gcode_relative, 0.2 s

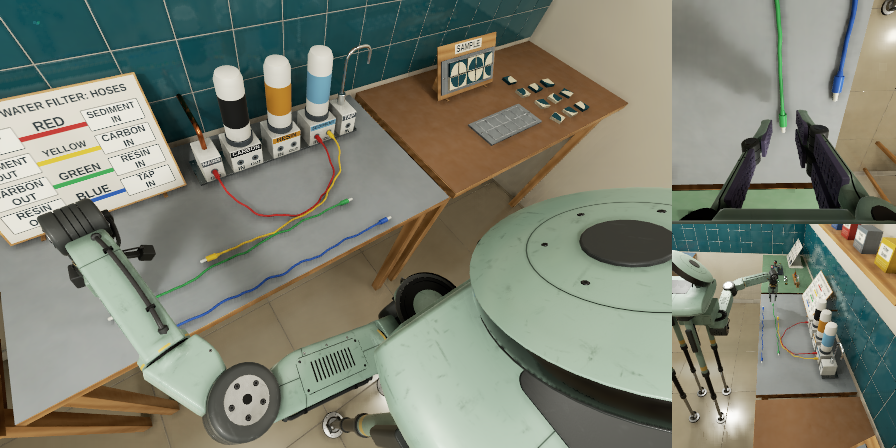R 595 493 936, 0 17 -99, -100 1 0, 30. Base. Camera 195 289 1616, 42 -36 -83, -52 -84 11

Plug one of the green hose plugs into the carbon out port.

G91 G1 X-2.5 Y9.7 Z0.2 A0.1 B0.1 C1.1 S29.8
